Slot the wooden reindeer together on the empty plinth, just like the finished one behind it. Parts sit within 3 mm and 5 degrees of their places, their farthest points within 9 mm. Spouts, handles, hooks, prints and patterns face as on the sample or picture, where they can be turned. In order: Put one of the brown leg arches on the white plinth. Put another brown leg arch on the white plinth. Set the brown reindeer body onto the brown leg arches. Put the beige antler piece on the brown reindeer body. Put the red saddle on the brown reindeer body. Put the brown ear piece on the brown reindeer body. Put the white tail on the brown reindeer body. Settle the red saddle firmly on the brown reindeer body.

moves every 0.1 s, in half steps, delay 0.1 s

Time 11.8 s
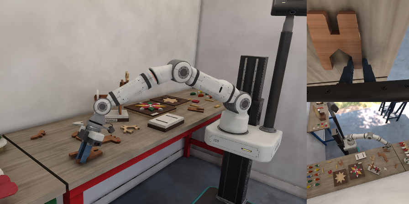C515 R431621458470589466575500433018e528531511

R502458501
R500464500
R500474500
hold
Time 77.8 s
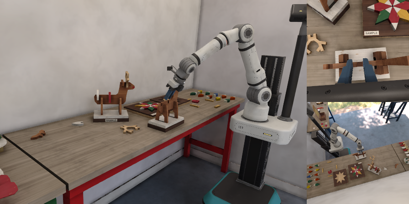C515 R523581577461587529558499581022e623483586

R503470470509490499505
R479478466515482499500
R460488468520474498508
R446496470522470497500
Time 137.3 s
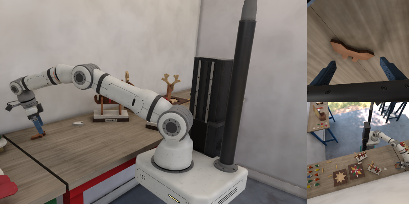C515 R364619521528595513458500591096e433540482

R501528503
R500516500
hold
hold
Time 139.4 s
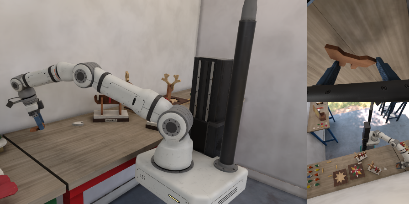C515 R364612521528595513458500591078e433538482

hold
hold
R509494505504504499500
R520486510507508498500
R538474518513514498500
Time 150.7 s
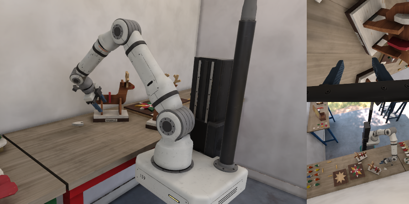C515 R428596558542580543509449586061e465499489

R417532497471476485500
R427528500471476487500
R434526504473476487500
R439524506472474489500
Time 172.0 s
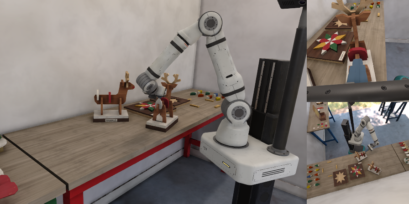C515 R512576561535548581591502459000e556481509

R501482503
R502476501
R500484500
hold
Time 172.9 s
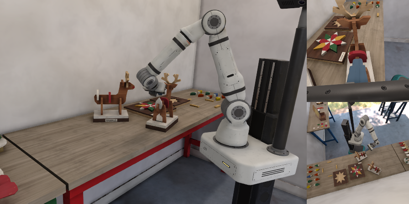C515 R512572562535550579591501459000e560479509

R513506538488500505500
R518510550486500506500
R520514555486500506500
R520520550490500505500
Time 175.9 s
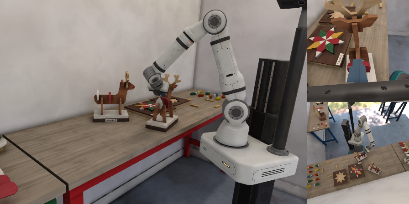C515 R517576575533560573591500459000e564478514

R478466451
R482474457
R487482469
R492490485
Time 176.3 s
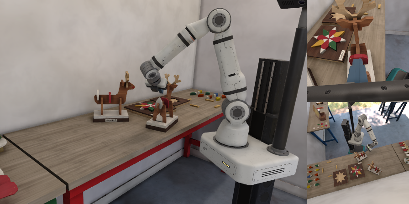C515 R513570566533560573591500459000e566477511

hold
hold
hold
R502508501
R504516501
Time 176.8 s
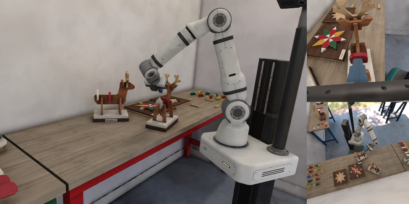C515 R512570566533560573591500459000e566477511

R505526504
R505530504
R504526501
R503518499498500499500
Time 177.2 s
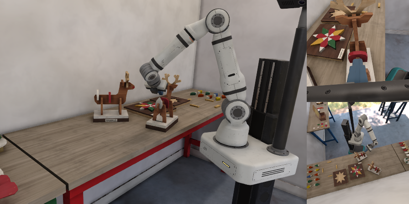C515 R513575566533560573591500459000e563478512

R501512496
R499508496
R497506497
hold
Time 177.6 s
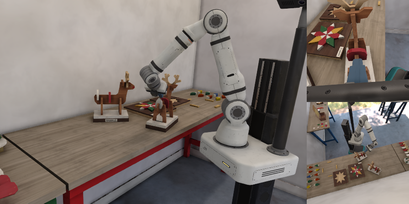C515 R513577565533561572591500459000e562478512

hold
R499504497
hold
hold
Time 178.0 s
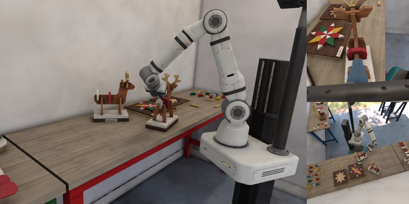C515 R513577565533561573591500459000e562478512

R500506500
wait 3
R500506500
hold
R500504500
R501502503
R504496508
R505488512
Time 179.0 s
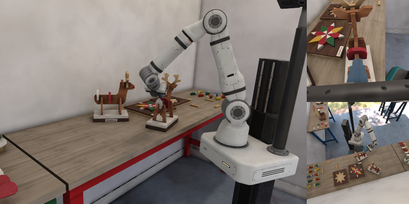C515 R513577565533561573591500459000e562478512

R506482514
R507482513
R504488508
hold
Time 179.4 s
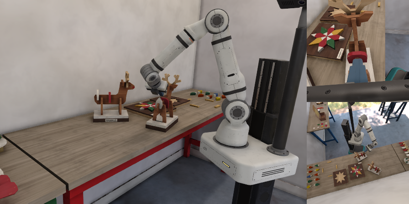C515 R514574568533561572591500459000e565477512

hold
hold
R505500512
R511498525
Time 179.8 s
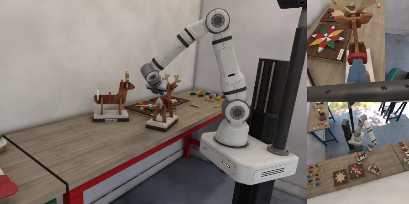C515 R514574568533561572591500459000e565477512

R516498541502502501500
R520500550
R519512552
R519520546
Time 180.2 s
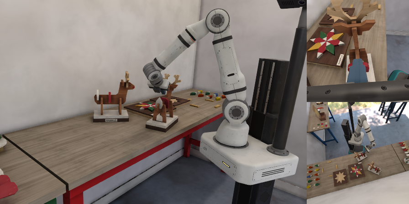C515 R518574577533560572591500458000e566477515

R517528539
R514532534
R511532525
R507528513
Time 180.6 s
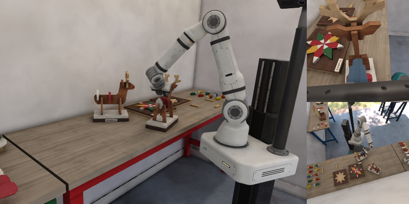C515 R521581585533560572591500458000e563479519

R503524505
R499522502
R500520500
R501520498
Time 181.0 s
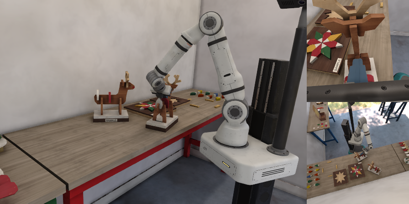C515 R521584585533560573591501458000e560480520

R499522497
R497522495
hold
R496522492
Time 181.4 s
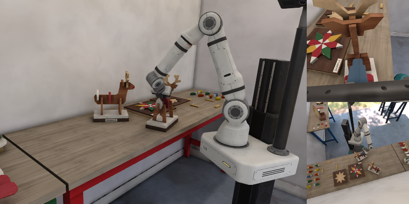C515 R521584585533558574591501458000e560480520

hold
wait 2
R496524492
R494524492
R493524489
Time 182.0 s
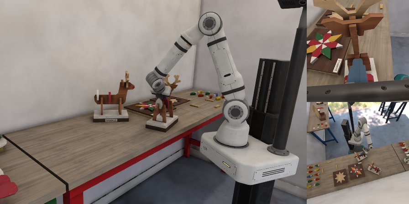C515 R521584584534558574591501458000e559480520

R493524489
R493524489
hold
hold
R493524489
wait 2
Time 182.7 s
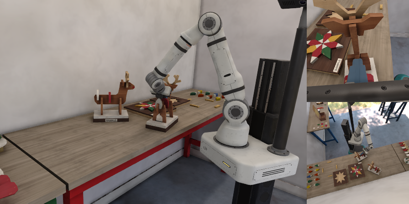C515 R521584584534558574591501458000e559480519

hold
R496522492
R499520496
R499512497
R501502498
R500486500
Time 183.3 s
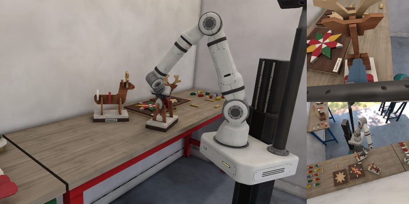C515 R521584584534559573591501458000e560480519

R501470498
R497458489
R489456475
R480466458
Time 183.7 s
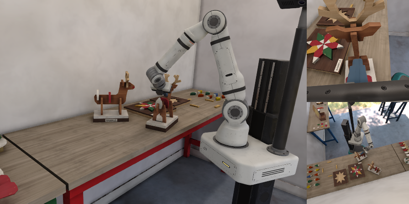C515 R520577582533560573591500458000e565478517

R476476448
R478486451
R481490460
R490496478
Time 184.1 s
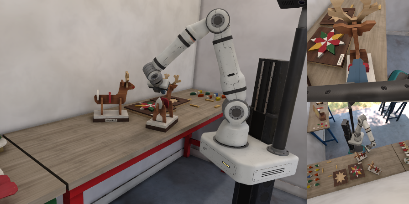C515 R516573573533560573591500458000e566477513

hold
hold
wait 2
R497496495
R495490488500500500535
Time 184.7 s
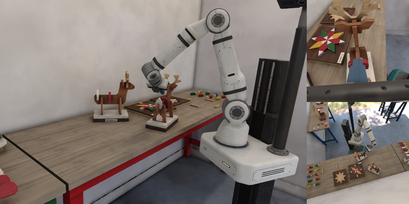C515 R515573572533560573591500458000e566477513

R490480478
R486470470500500500540
R481462460500500500540
R478458455500500500540
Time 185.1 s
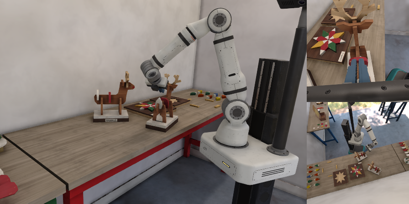C515 R513568567533560573591500458013e568476511

R479456454500500500540
R481456454500500500540
R482458457500500500540
R484464464500500500540
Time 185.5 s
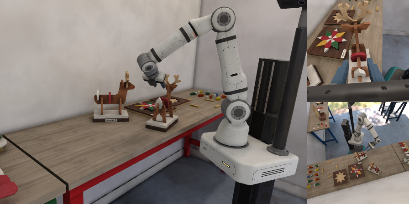C515 R509559557533560573591500458049e570476508

R487476475501500498540
R493484483500500500537
R496494492
hold
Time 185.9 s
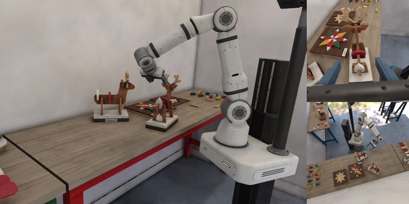C515 R507554552533560573591500458085e570476507

hold
R500500500
hold
hold
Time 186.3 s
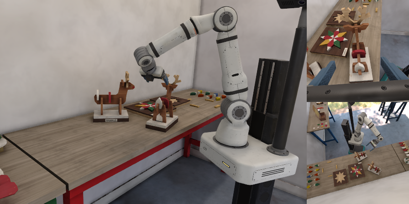C515 R507554552533560573591501458099e570476507

hold
hold
hold
hold
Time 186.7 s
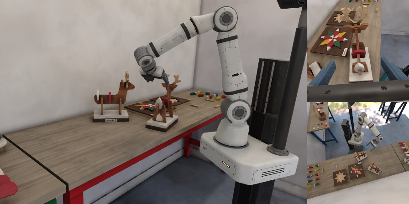C515 R507554552533560573591501458099e570476507

hold
hold
hold
hold
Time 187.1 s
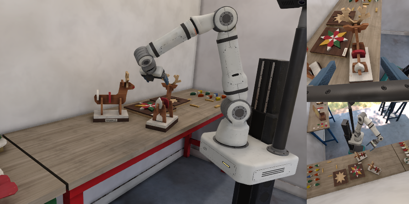C515 R507554552533560573591501458099e570476507

done
